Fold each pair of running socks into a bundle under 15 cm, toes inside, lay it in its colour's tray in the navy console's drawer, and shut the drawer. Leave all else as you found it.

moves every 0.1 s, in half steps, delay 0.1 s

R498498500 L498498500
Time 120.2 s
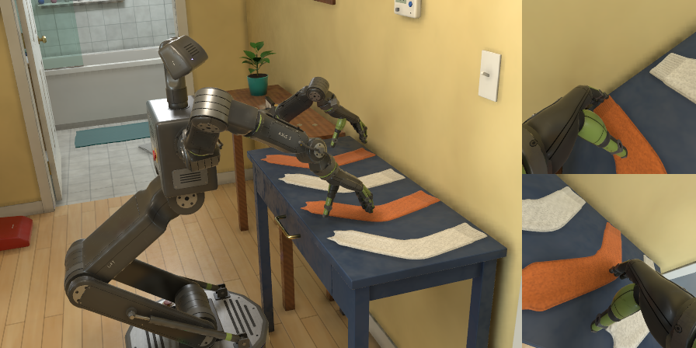C522 R549676620500600499595500530096t515488623i521606624m504606625r487607622l472604602e467591584 L565668734500600500404500471096t515512623i521394624m504394625r487393622l472396602e491659771

E511497
E536490
E566481
E587475
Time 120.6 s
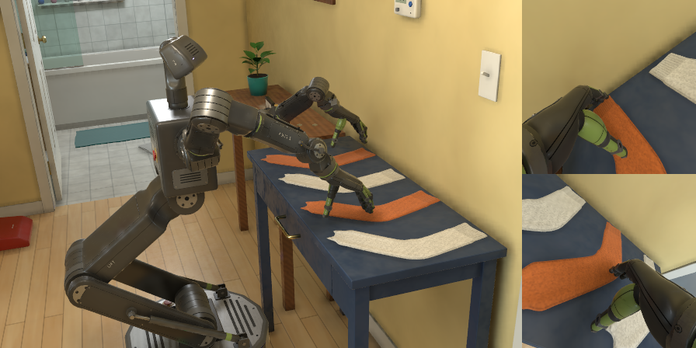C522 R549677620500600499595500530096t515488623i521606624m504606625r487607622l472604602e467591584 L566668734500600500404500471096t515512623i521394624m504394625r487393622l472396602e491659770

E586475
E563481
hold
hold
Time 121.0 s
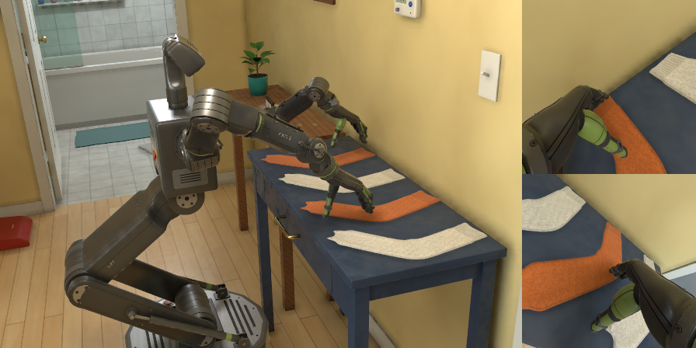C522 R549677620500600499595500530096t515488623i521606624m504606625r487607622l472604602e467591584 L566668734500600500404500471096t515512623i521394624m504394625r487393622l472396602e491659770

hold
hold
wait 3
R498490501e500494500 L498490501e500494500
R498476501e500478500 L498476501e500478500
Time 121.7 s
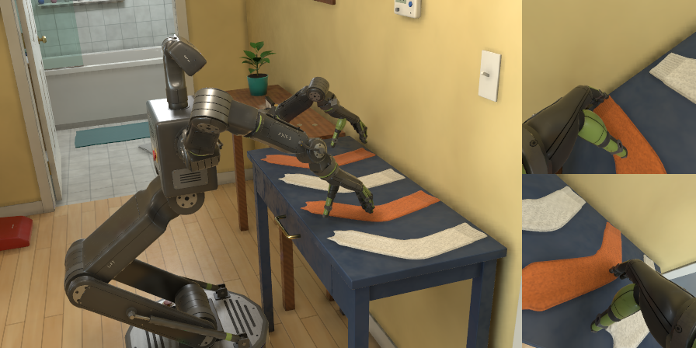C522 R549677620500600499595500530096t515488623i521606624m504606625r487607622l472604602e467591584 L566668734500600500404500471096t515512623i521394624m504394625r487393622l472396602e491659770

R498458501e500464500 L498460501e500462500
R498448501e497460497 L498450501e500454498
R498448501e497460497 L498448501e503454497
R498454501e499462498 L498452501e500456498
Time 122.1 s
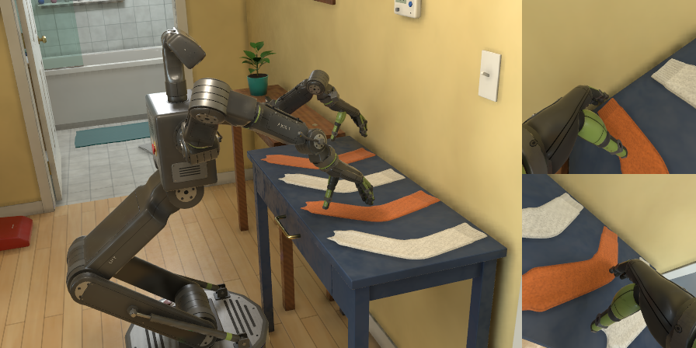C522 R549669620500600499595500530096t515488623i521606624m504606625r487607622l472604602e466585584 L565661734500600500404500471096t515512623i521394624m504394625r487393622l472396602e491652770

R498464501e506460499 L498464501e498464500
Re508474500 L498482501e498480501
R498496501
hold
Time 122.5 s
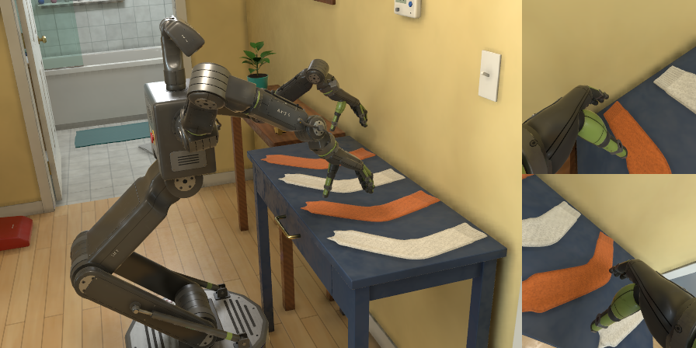C522 R549662620500600499595500530096t515488623i521606624m504606625r487607622l472604602e467576584 L566653734500600500404500471096t515512623i521394624m504394625r487393622l472396602e491645770

hold
hold
hold
hold
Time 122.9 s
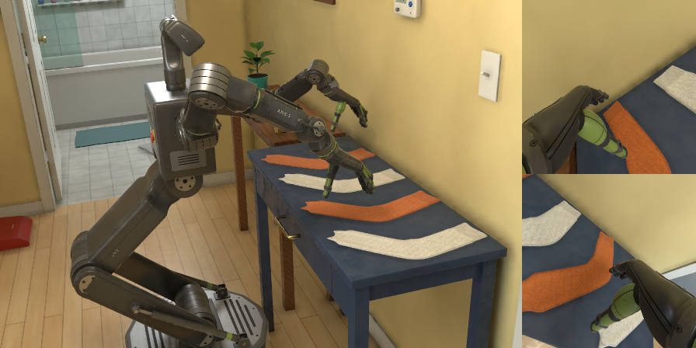C522 R549662620500600499595500530096t515488623i521606624m504606625r487607622l472604602e467577584 L565654734500600500404500471096t515512623i521394624m504394625r487393622l472396602e491645771

R502498500
R504498499500498498500e499520485
R507500496e498534475
R512502495500498498500e499544471
R516502494499498496500e501552469
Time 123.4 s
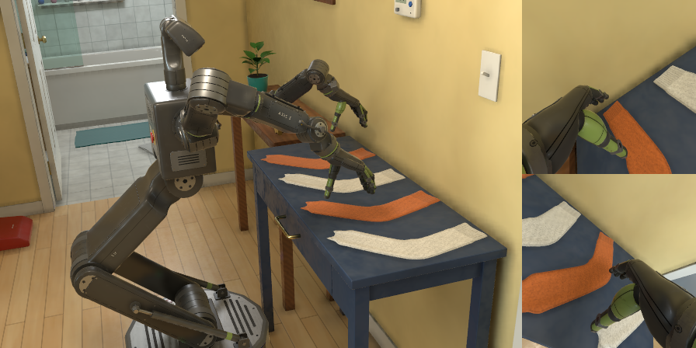C522 R551663619501600500595499531096t515488623i521606624m504606625r487607622l472604602e467583580 L565654734500600500404500471096t515512623i521394624m504394625r487393622l472396602e491645770

R520502495499498496500e504562466
R524504496501498496500e508572467
R528508497501498496500e510582467
R531508499499500494500e517590473
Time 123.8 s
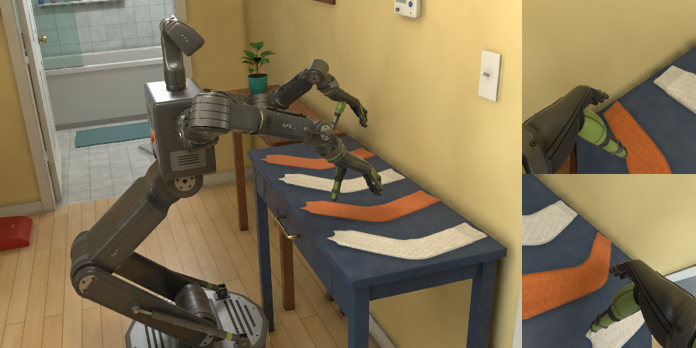C522 R556664618504600500595496532096t515488623i521606624m504606625r487607622l472604602e469598573 L565654734500600500404500471096t515512623i521394624m504394625r487393622l472396602e491645771

R534508502499500494500e523592481
R537510507499500496500e531600489
R542510514499500496500e538604497
R542510521
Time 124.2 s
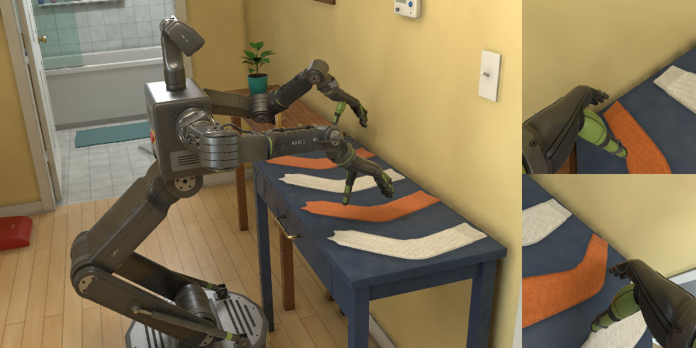C522 R563666618507600500594493532096t515488623i521606624m504606625r487607622l472604602e473614570 L565654734500600500404500471096t515512623i521394624m504394625r487393622l472396602e491645771

R543508527500502498500
R541506533
R540504539500502500500
R538502544500502500500
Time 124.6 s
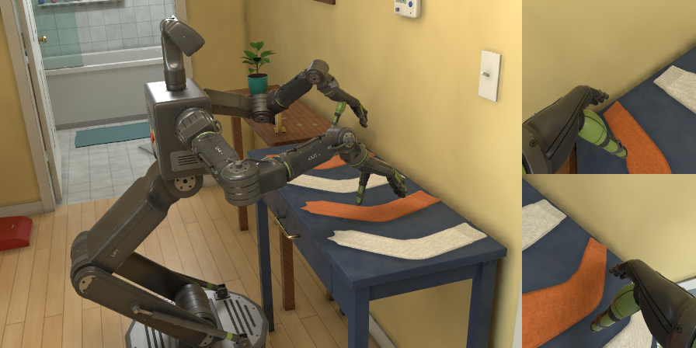C522 R574668624508600501595492531096t515488623i521606624m504606625r487607622l472604602e487640577 L566654734500600500404500471096t515512623i521394624m504394625r487393622l472396602e491645771

R535500550500502500500e557560553
R528496552500502502500e556556559
R524494553499500504500e551546560
R520490552499500504500e547536559
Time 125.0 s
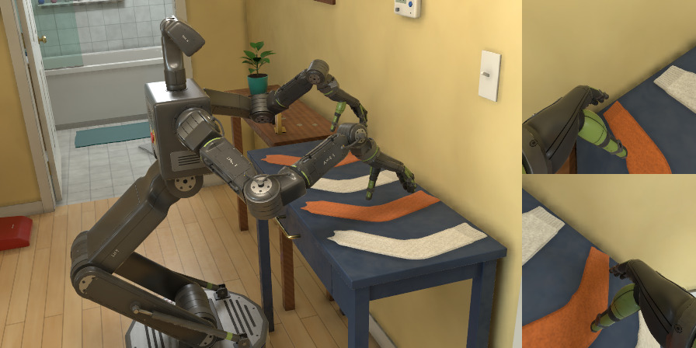C522 R581669633507600501595493530096t515488623i521606624m504606625r487607622l472604602e496649586 L565654734500600500404500471096t515512623i521394624m504394625r487393622l472396602e491645771

R514490551499500504500e542528556
R511488546e535520550
R507488539501500502500e527514542
R503490530501500502500e520510534
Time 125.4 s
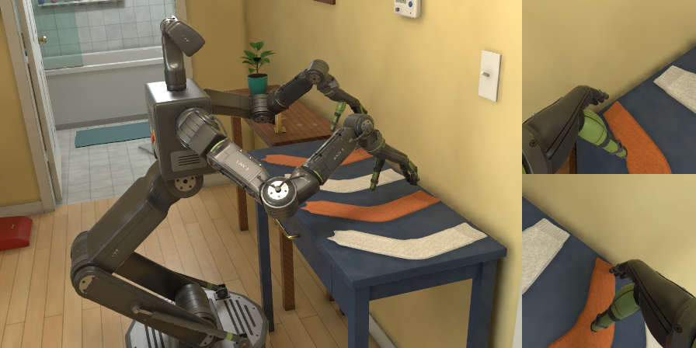C522 R585667643504600501595496530096t515488623i521606624m504606625r487607622l472604602e505655598 L565654734500600500404500471096t515512623i521394624m504394625r487393622l472396602e491645771

R501494521500500502500e515508524
R501494513
hold
R498496501
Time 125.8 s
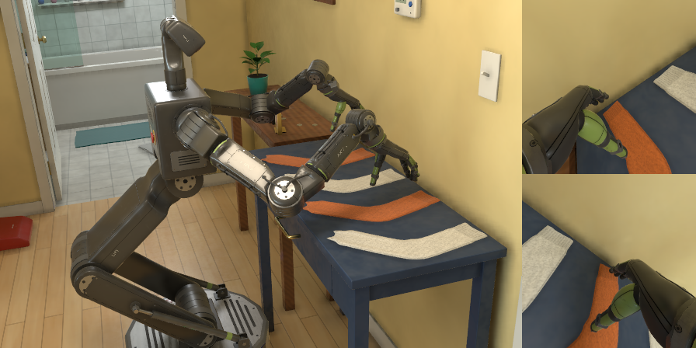C522 R586666648502600501595498530096t515488623i521606624m504606625r487607622l472604602e508657603 L565654734500600500404500471096t515512623i521394624m504394625r487393622l472396602e491645771

hold
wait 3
R496496501
R495494503
hold
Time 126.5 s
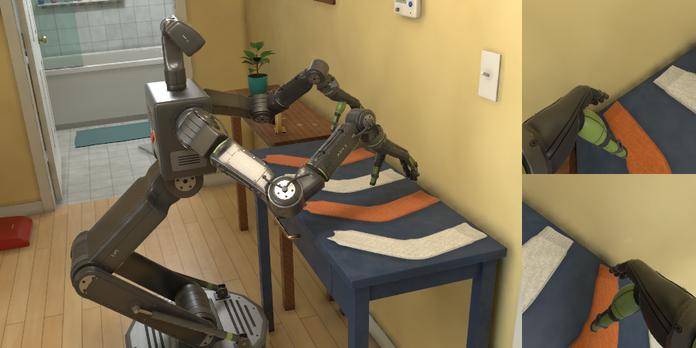C522 R586666648502600501595497530096t515488623i521606624m504606625r487607622l472604602e508657603 L565654734500600500404500471096t515512623i521394624m504394625r487393622l472396602e491645770

hold
hold
R498498501r500496500l500498501 L475504469500514500500t500499500r500504500l500502501e497496512
R498500501t500510503i500495502m500497501r500494500l500496502 L452512435500526498500t500490503i500505502m500503501r500506500l500504502e496488524
Rt500504501i500496501m500495500r500496500l500497502 L443516422499532498500t500496501i500504501m500505500r500504500l500503502e498480526
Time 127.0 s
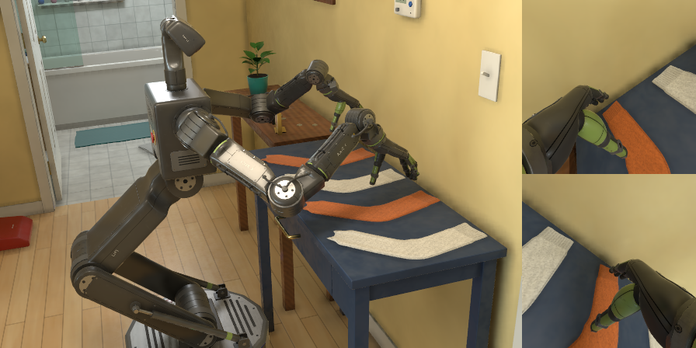C522 R586666648502600501595497530096t515488623i521606624m504606625r487606622l472604602e508657603 L564654732500600500403500475096t515512623i521394624m504394625r487394622l472396602e491645772

R498500500500498500500t500506501i500490501m500490500r500495500l500494503 L443516422498532500500t500493501i500510501m500510500r500505500l500506503e499478520
R498502500t500503500i500495500m500491500r500495500 L441516422498532501500i500505500m500504500r500505500e501492502
R498502501t500504500i500496500m500496500l500495502 L442516420500532500500t500496500i500504500m500504500r500505500l500505502
R498500501t500504500i500496500m500495500r500495500l500499500 L442516420500532500500t500497500i500504500m500504500r500505500l500501500
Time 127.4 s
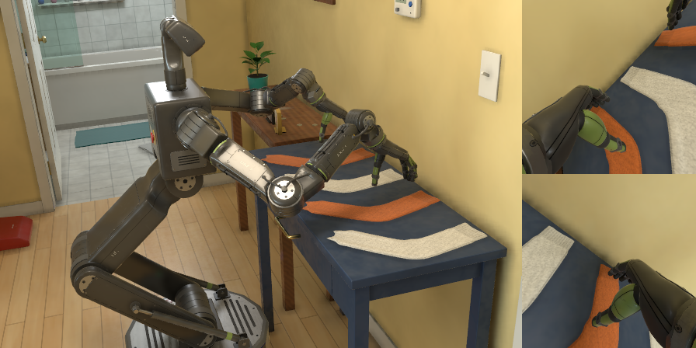C522 R586667648502600501595498531087t515495625i521596626m504597626r488599622l472597606e508657603 L552658715501600500400501498086t515504625i521404626m504402626r488401622l472403606e491642776

R498500501t500509500r500495500l501494503 L443514422498532500500t500492500m500510500r500505500l500506503
R498502501t500503500i500496500m500495500r500495500 L443516422498532500500t500497500i500504500m500505500r500505500
Rt500508500i500491500m500495500r500495500l500492503 L445516423500532500500t500492500i500509500m500509500r500505500l501508503
R498500501t500503500i500496500m500495500r500495500 L445516423500532500500t500497500i500504500m500505500r500505500e506506468
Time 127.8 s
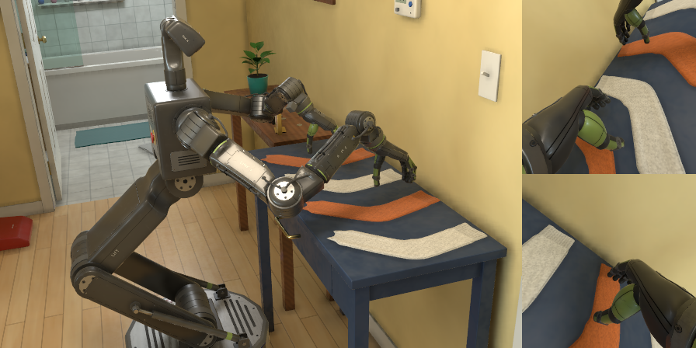C522 R586668648502600501595498531075t515503625i521592626m504592626r488593622l473592608e508657603 L540662697502600500402502522074t515497625i521408626m504409626r488407622l472408608e491646770

R498502501t500508500i500492500m500490500r500490500l500494500 L443516422498532500500t500492500i500508500m500510500r500510500l500506500e509482480
Rt500507500i500497500m500497500r500494500l500498500 L443514422498532500500t500492500i500503500m500505500r500505500l500504500e514458485
R498500501t501519498i500490499m500495499r500495500l500498500 L444514425498532500500t500491500i500509500m500505500r500505500l500503500e516442483
R498500501t500506500i500496500m500495500r500495500l500495500 L444514425498532500500t500493500i500504500m500505500r500505500l500504500e516436477
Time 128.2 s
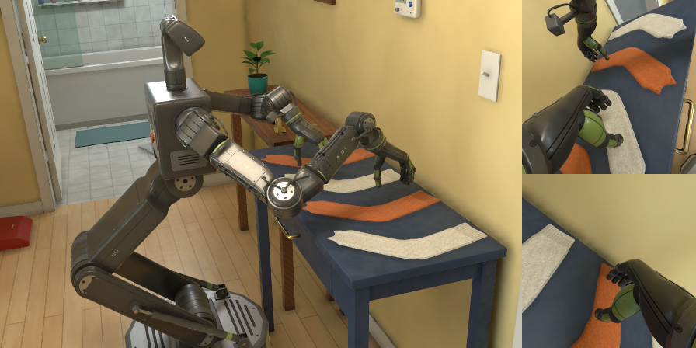C522 R586668648502600501595498531060t515509625i521584626m504584626r488584622l472585609e507658603 L528666680502600499411502545058t515490625i521416626m504418626r488416622l473416609e493642765

R498502501t500503500i500495500m500495500l500496500 L447512429498528500500t500498500i500504500l500504500e513440470
Ri500498500m500495500r500495500l500496500 L467506457500518500500t500497499i500503499m500502499r500505500l500504500e508464477
Rt500508499i500495500m500499500 L487500485t501486498i500510499m500504499e502488490
Rt501522495i500489498m500495499 Lt500499500i500502500m500501500
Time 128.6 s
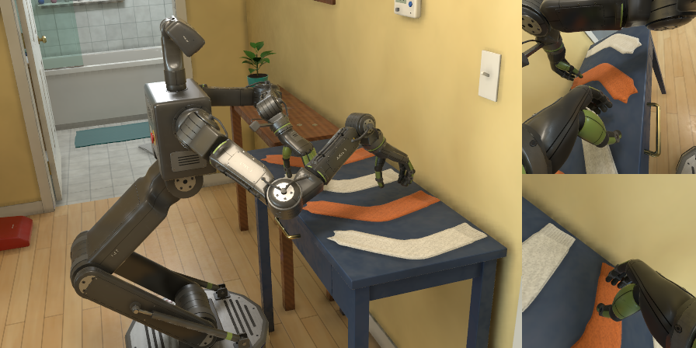C522 R586669648502600501595498531047t515517625i521578626m504579625r488579622l472581609e507658603 L518669666502600499421502562048t515484625i521421626m504422625r488421622l473420609e496631760

Rt500499500i500499500m500498500 L499498504t500492499i500504500m500503500
Ri500503500m500499500 Lt499506500i500496500m500499500
Lm500499500
R498496500 L498496501i500497500
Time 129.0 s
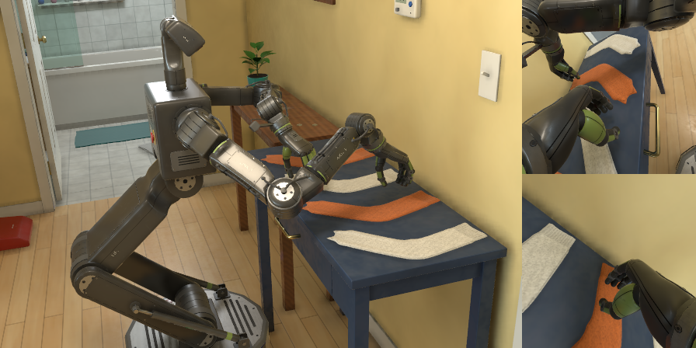C522 R586669649502600501595498531041t515520624i521575625m504576625r488577622l472580610e507658603 L518669666502600499422502562039t515479624i521425625m504424625r488422622l473421609e496631760

L498494501
hold
hold
hold
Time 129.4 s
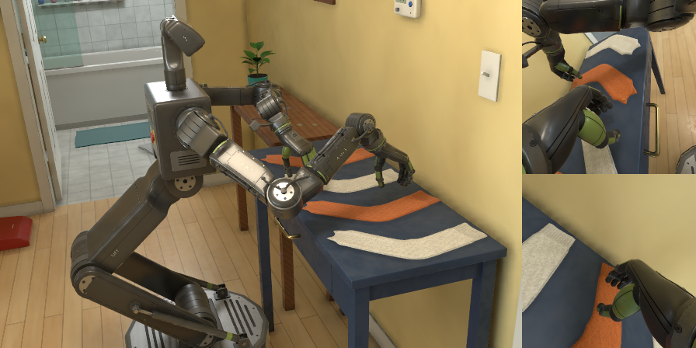C522 R586669648502600501595498531044t515517624i521577625m504577625r488577622l472580610e507658603 L518669666502600499421502562044t515482624i521423625m504423625r488422622l473421609e496631760

B500498501
B499492502
B498484505
B498475507
L497500497500500500500 B497467509
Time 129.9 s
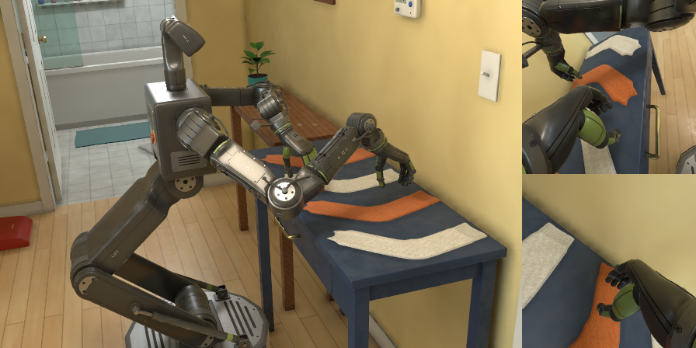C522 R586669647502600501595498531044t515517624i521577625m504577625r488577622l472580610e508658600 L519669664502600498421503561044t515482624i521423625m504423625r488422622l473421609e496630757

L499500498 B496460511
B496454514
B496449515
B495445516
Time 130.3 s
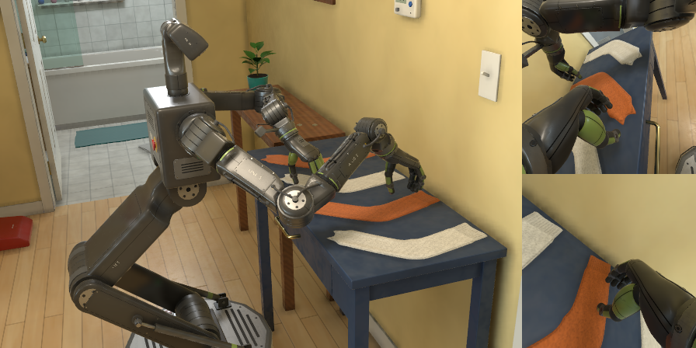C522 R592669636502600501594498535044t515517624i521577625m504577625r488577622l472580610e515658586 L523669650502600498419503559044t515482624i521423625m504423625r488422622l473421609e498631743

B495442516
B495441517
B495441517
B495442517
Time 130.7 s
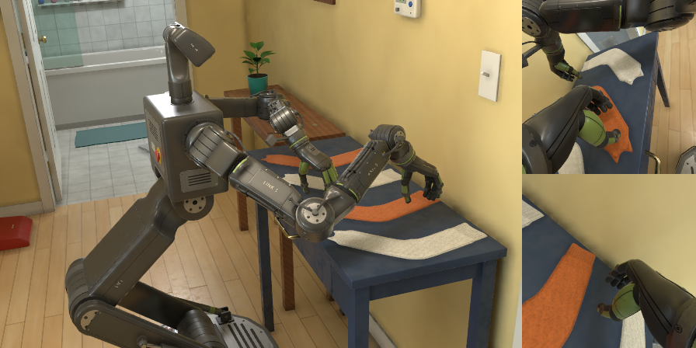C522 R600669619502600501592497539044t515517624i521577625m504577625r488577622l472580610e526658567 L531669631502600499416503555044t515482624i521423625m504423625r488422622l473421609e501631722

B495444516
B495447515
B496452514
B497459512
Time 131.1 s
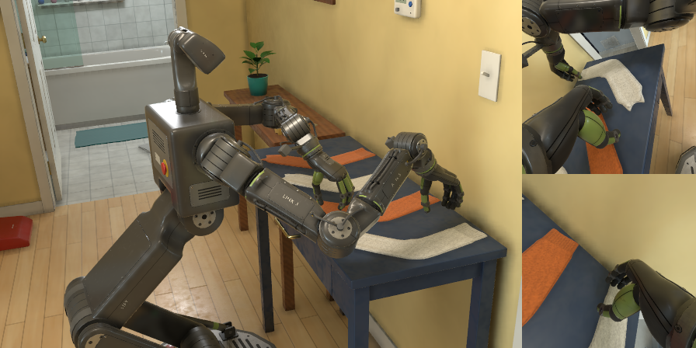C522 R609669604502600501590498544044t515517624i521577625m504577625r488577622l472580610e537658548 L539669612502600499414502550044t515482624i521423625m504423625r488422622l473421609e504631702

B497465510
B497473508
B498481506
B499490503
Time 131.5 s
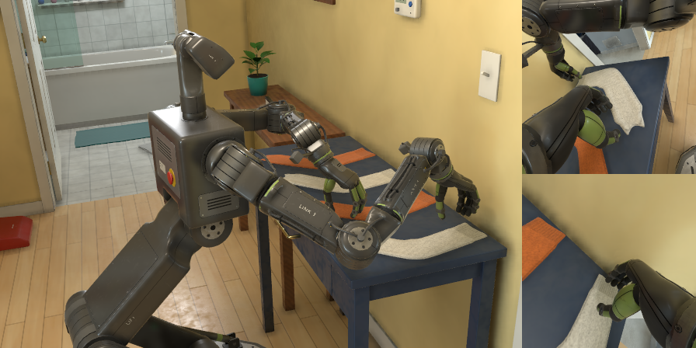C522 R615669594502600502588498547044t515517624i521577625m504577625r488577622l472580610e546658536 L545669600502600499412502547044t515482624i521423625m504423625r488422622l473421609e507631689

hold
hold
R507514503 L497516497e502494495 B500500500
R520534500 L497534488
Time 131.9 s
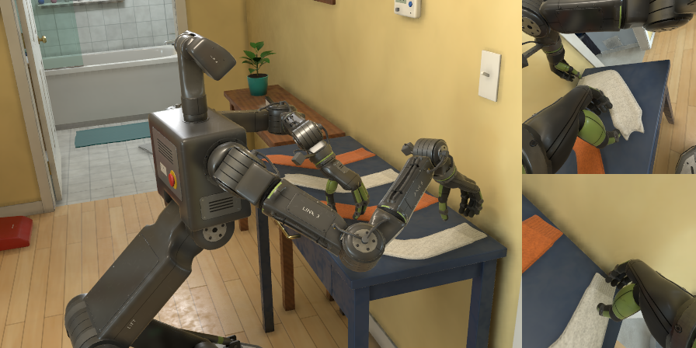C522 R615669594502600501588498547044t515517624i521577625m504577625r488577622l472580610e546658535 L546669600502600499412503547044t515482624i521423625m504423625r488422622l473421609e508631688

R525544498 L498542486
R522540501 L497542488
R511538505 L495540496
R501534503 L496536500
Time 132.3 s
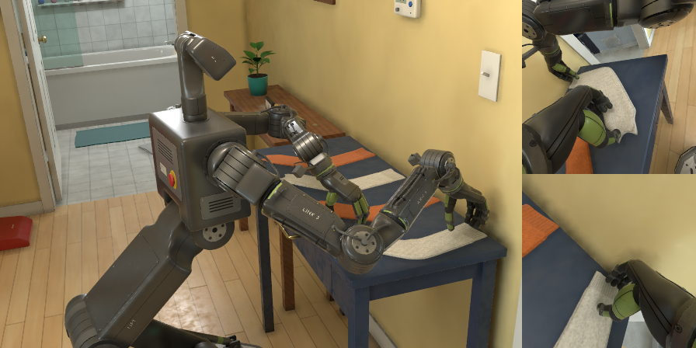C522 R621678594502600501588498547044t515517624i521577625m504577625r488577622l472580610e546661537 L546678596502600499412502547044t515482624i521423625m504423625r488422622l473421609e508635686

R497522501 L497524501
R496512498498502499500 L497512501
Rt500499500
Lt500501501
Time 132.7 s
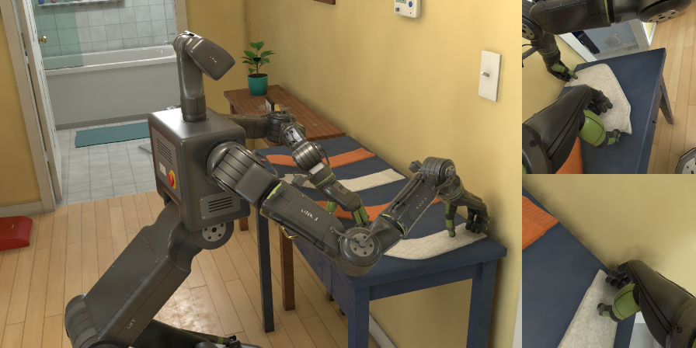C522 R621681594503600501588497546044t515518624i521577625m504577625r488577622l472580610e545662537 L545682597503600498412503547044t515482624i521423625m504423625r488422622l473421610e508637686

hold
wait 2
R496508498t500504500i500496500m500495500r500495500l500496500 L500506500t500496500i500504500m500504500r500505500l500504500
R495506498 L503506499t500495500
R493504497i500496500r500495500 L505506498i500504500m500504500r500505500
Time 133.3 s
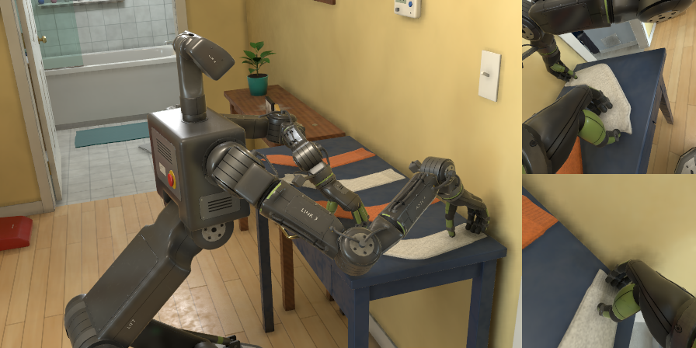C522 R621681594502600501589498546041t515519624i521575625m504575625r488575622l472578610e545662537 L546682596502600499412503547043t514483625i521425625m504425625r488425622l473423610e508637685

R491504496t500503500i500496500m500495500r500495500l500496500 L505506498i500504500m500504500r500505500l500504500
R491504496t500503500i500496500r500495500l500496500 L507506499i500504500m500504500r500505500l500504500
R491504496t500498500i500496500m500495500r500495500l500496500 L508506497t501499500i500504501m500504501r500505500l500504500
R491504496t500496501i500496500m500495500r500495500l500495500 L508506497i500504501m500504501r500505500l500504500
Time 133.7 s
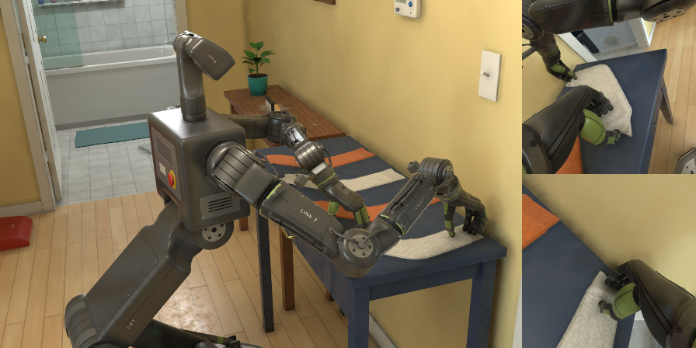C522 R619681593502600501589497546031t515524624i521570625m504569625r488569622l472573610e544662535 L547682596502600499412502547037t514483625i521430625m504430625r488431622l473428609e508637684

R489504495i500496500r500495500l500495500 L507506499i500504500m500504500r500505500l500505500
R488504497i500496500m500496500r500495500l500495500 L505506498i500505500m500504500r500505500l500505500
R488504497i500496500m500495500r500495500l501494500 L505506498i500505500m500504500r500505500l500505500
R491504496i500496500r500495500l501494500 L507506499m500504500r500505500l500505500
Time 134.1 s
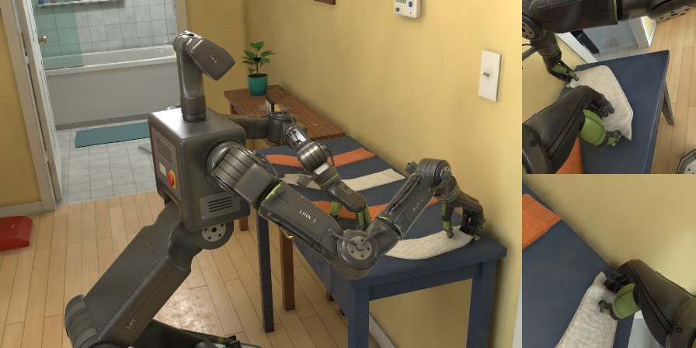C522 R618681592503600501589497546027t515523624i521566625m504564625r488563622l472567610e543663534 L548682595502600499412503547033t515485625i521437625m504436625r488437622l473433610e508637683

R491504496i500496500m500495500r500495500l500494500 L507506499i500504500m500504500r500505500l500506500
R489504495i500496500m500495500r500495500l500494500 L505506498i500504501m500504501r500505500l500506500
R491504496i500496500m500495500r500495500l500494500 L505506498i500503501m500503501r500505500l500506500
Ri500496500m500495500r500495500l500494500 Li501504501m500504501r500505500l500506500
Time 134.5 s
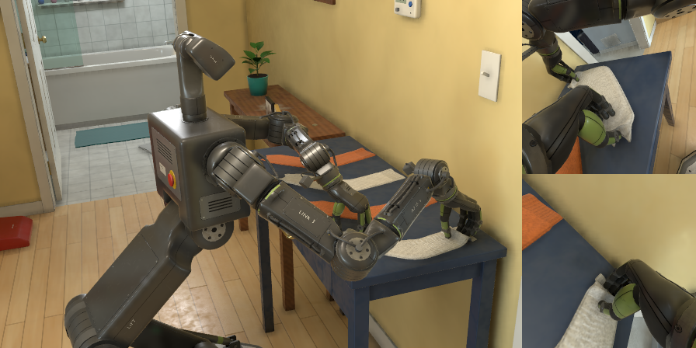C522 R617681592503600501589497546023t515523624i521561625m504559625r488557622l472561610e543663533 L550682594502600499412502547028t515485625i520443625m504441625r488442622l472439610e509637682

R496504500i500495500m500495500r500495500l500494500 Li501504500m500504500r500505500l500506500
Ri500495500m500495500r500495500l500494500 Li500505500m500504501r500505500l500506500
Ri500495500m500495500r500494500l500494499 Li500505499m500504500r500505500l500506500
Ri500495500m500495500 Lm500504500r500505500
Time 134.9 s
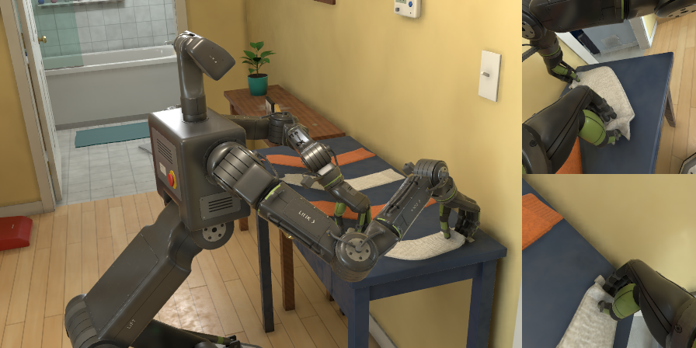C522 R616681591503600501589497546016t516522624i521555625m504553625r488551622l472552610e542663532 L551682594503600498412503547019t515483625i521450625m504448625r488449622l472447610e509637682

R496500500i500495500m500495500 L497502503i500503499m500504500
R492482499i500495499 L500482500t500492499i500499500m500499500
R489456500t500502500m500499500 L502458501t501475495i499507497m500502498e504468500
R489432510t501523495i499491496m500496497 L498434510t503460486i498516492m500507495e504452506
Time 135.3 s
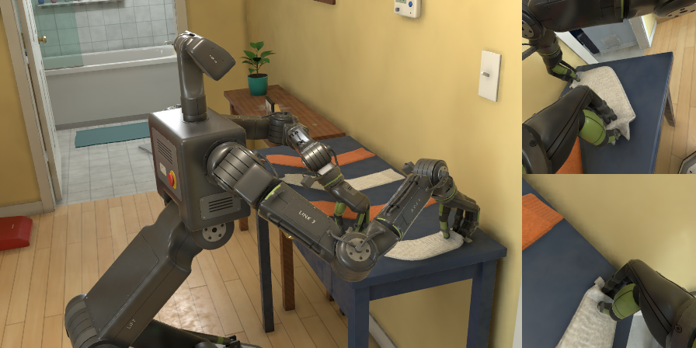C522 R616680591502600501589498546013t515520625i521550625m504548625r488547622l472549609e543662532 L551681594502600499412502547013t515481625i521453624m504451625r488453622l472451610e509636682

R487424525t503540487i499485493m501492495 L492424523t506455479i497522488m501512494e499434522
R486418537t505547478i498479489m501488493e515486515 L488418536t500502503i501498501m500500503e492414534
R484416546t500500502i501502501m499502502 L487416544t501503504e485406539
R484418546t500499503 L484418546t501501503e477410542
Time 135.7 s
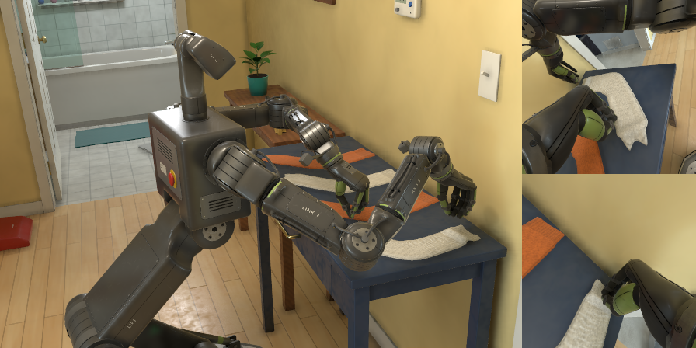C522 R613664597503600501589497546000t515540621i520547624m505543623r488547622l472549609e549655538 L550664599502600499412503547000t514462622i521453625m504455624r488453622l472451610e507617689

R489446530t500500503i501503501m499507502r500504500l501504500 L487446529t501495501i499497501m500496500r500496500l500497500e482440525
R493480510t500504501 L493480510500500500500
R498498499t500506500 Lt501495500i499499500
Rt501514495i499492497m500498499 Lt501498499i500502499
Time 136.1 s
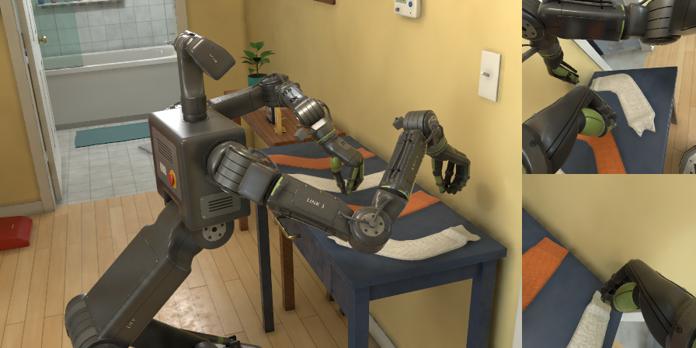C522 R611655602502600501589498546000t515539625i521551626m504550625r488550622l473552609e552652542 L548656604502600499412503547000t515460625i521449626m504450625r488450622l472448610e505609692

Rt504529485i498483492m501492495
Rt503525487i498485493m501493496 Lt501498499i500503499m500501500
Rt503519491i499487494m501495497 Lt501497499
R498500499t503513493i500489495m500497498 L496500498t501498499r500499500l500499500
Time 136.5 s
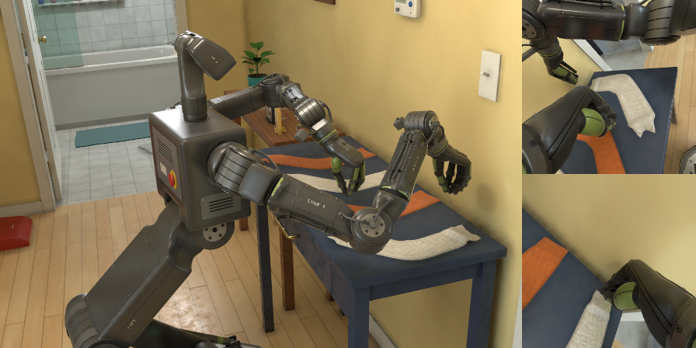C522 R612655602502600501589498546000t514545622i520551626m504549624r488551622l473553609e552652542 L548656604502600499412503547000t515460624i521449626m504450625r488449622l472448610e505609692

R501510492t502506496i500495497m500500499r500503500l499502501 L496510494t501500500i500500499m500498500r500497500l500497500
R504520486t500493500i499504500m499508501r500508500l499507501 L495520491t500505500i500491501m500492500r500492500l499492500
R505524483t500486502i500512501m500511501r500511500l500506500 L494526489t500508500i500488501m500489500r500492499l500493500
R505524485t500486502i500512501m500511501l500507500 L492524488i500491500r500492500l499492500
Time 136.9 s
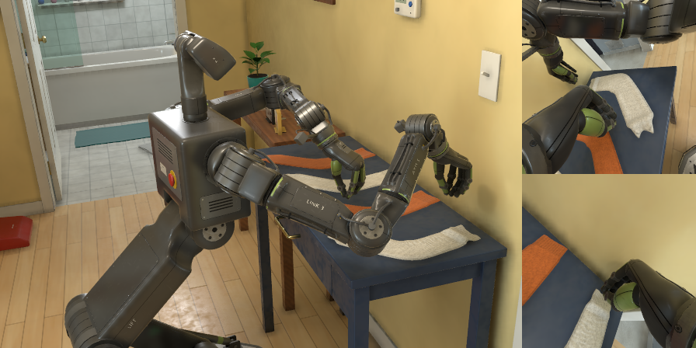C522 R612657600502600501589498546000t514544622i522552625m504551624r488554622l472555610e551654541 L548658603502600499412502547000t515460624i521448625m504448625r488446622l472445610e506611691

R505524485t500487502i500512501m500510501r500508500l500507500 L493524490t500508500i500492499m500491500r500491500l501492500
R505524485t500491501i499508500m500508501r500507500l500508500 L493524490t500507500m500493500r500492500l500493500
R505524485t500493500i499506499m500507500r500507500l500509500 L493524490t500508500i500493500m500492500r500492500l501492500
R506524485t500494500i499506500m500506500r500507500l500509500 L493524490t500507500i500494500m500493500r500493500l500493499
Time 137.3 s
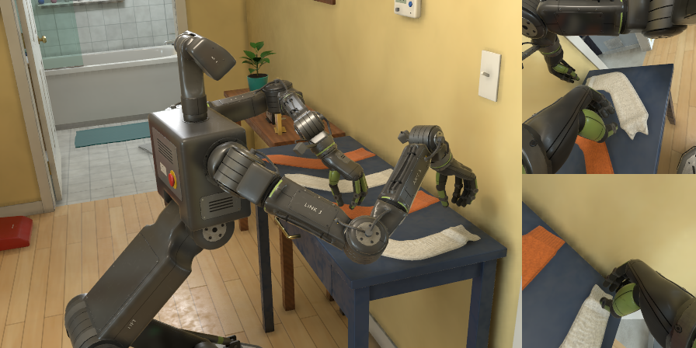C522 R614663597502600501589498546022t514528624i522566626m504565626r488565622l472565609e549656538 L547664601502600499412503547019t515470624i521436625m504436625r488435621l472434610e507614689

R506524487t500494500i500506500m500506500r500506500l500508500 L494524489t500507500i500493500m500494500r500494500l500493499
R504524486t501494501i500506500m500507500r500507500l500508500 L494524489t500507500i500493500m500494500r500494500l500493500
R505524485t501495500i500505499 L495524491t500506500i500494500m500494500r500494500l500494500
R505526485t501496500i500504499m500505499r500504500l500504500 L495530491t500505500i500495500m500495500r500495500l500495500e505530489
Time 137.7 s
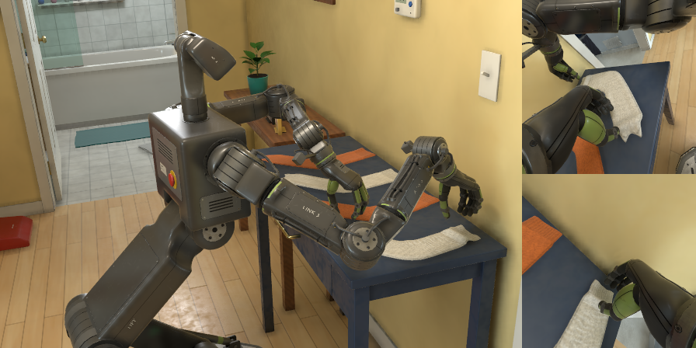C522 R616669593502600501589498546038t515520624i521574626m504573626r488574622l472576609e546658534 L546670598502600499412503547037t515479624i521427625m504427625r488427621l472424609e508618687

R502538490t500497500 L494540493e506552492
R498546495i500501500 L495548498e501570498
R498542499 L497544501e498566499
R497536501 L497536501e496554498
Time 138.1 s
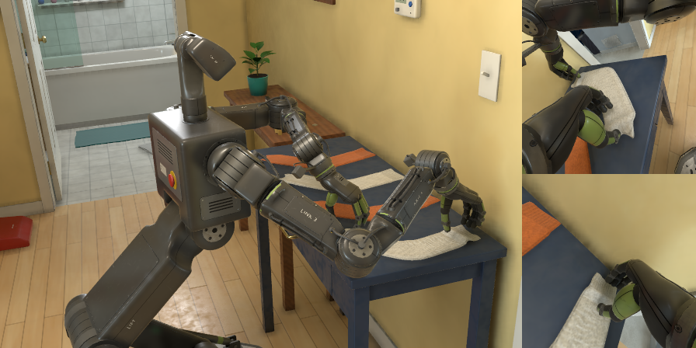C522 R617677591502600501589498546045t515517624i521577625m504577625r488577622l472579609e544661533 L546678596502600499412503547045t514483624i521423625m504423625r488423621l472421609e509627686

R497520501 L497520501e497534497
R497506501t500506500i500496500m500496500r500495500l500496500 L498506499t501495500i500505500m500505500r500505500l500506500
R496508500 L500506500
R494506499i500496500m500496500r500495500 L503506499r500505500l500506500
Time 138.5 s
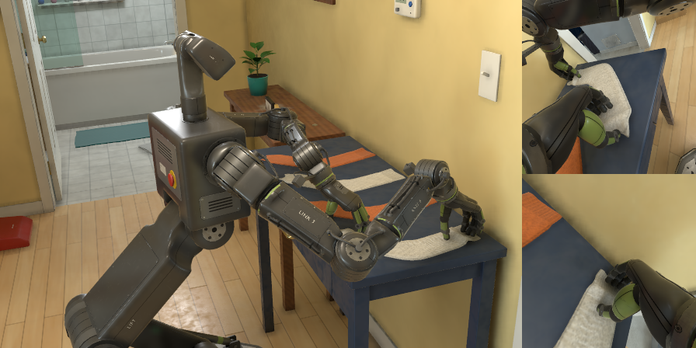C522 R617681591503600501589497546043t515517624i521575625m504576625r488575622l472577610e542662532 L546682596503600498412503547043t514483624i521425625m504425625r488425621l472424609e508635686

R493506497t501505500i500496501m500496501r500494500l500496500 L505508498i500505500m500505500r500505500l500506500
R493506497t500505500m500496501r500494500l501496500 L505508498t500496500i500505500r500505500l500505500
R491506496t500505500i500495500m500495500r500494500l501495500 L505508498i500504500m500504500r500505500l500505500
R491506496t500505500i500493500m500494500r500494500l500495500 L506508496t501500500i500505500m500504500r500505500l500505500
